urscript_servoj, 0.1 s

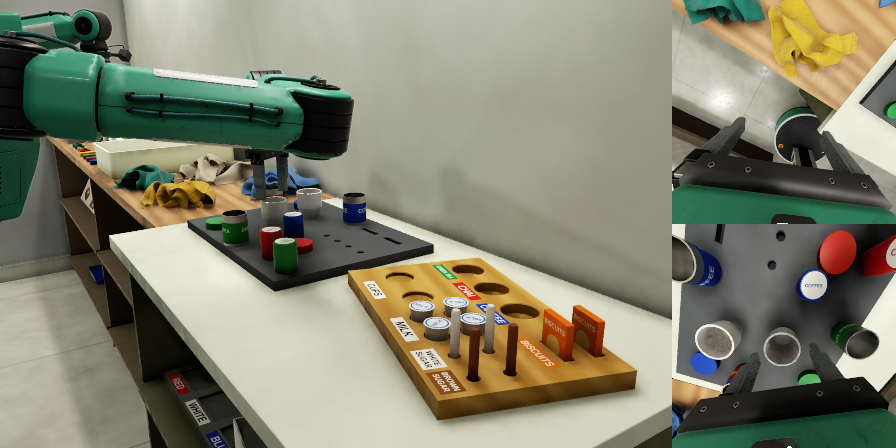R joints 79 39 -79 99 -98 95 -42, 601 -184 103, 1 0 -100, -98 -19 -1, 72. L joints 105 58 -92 113 102 -97 56, 517 288 241, 0 0 -100, 0 -100 0, 110. Torso joints 583. Base. Camera -272 -1045 378, 75 60 -28, 62 -79 -2
servoj([1.3763, 0.6864, -1.3831, 1.7290, -1.7185, 1.6514, -0.7366]) # right
rq_move(88) # right
servoj([1.8374, 1.0171, -1.6051, 1.9790, 1.7756, -1.6899, 0.9719]) # left
rq_move(0) # left
set_torso([0.583])
set_base([0.000, 0.000, 0.0000])

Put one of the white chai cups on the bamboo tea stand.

servoj([1.3661, 0.6828, -1.3882, 1.7178, -1.7292, 1.6400, -0.7443]) # right
set_base([0.000, 0.000, -0.0003])
